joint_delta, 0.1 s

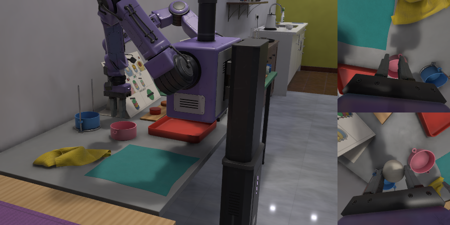R joints 128 26 49 100 -35 -79 16, 496 -114 168, -1 0 -100, -87 49 0, 55. L joints 146 9 38 123 -29 -49 -14, 373 71 131, 0 0 -100, 100 -1 0, 27. Torso joints 732. Base. Camera -354 1262 577, 38 -88 -30, -92 -40 1

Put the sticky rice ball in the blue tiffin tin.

R455426526376539469481499 L499500500500500500500500 B500500500
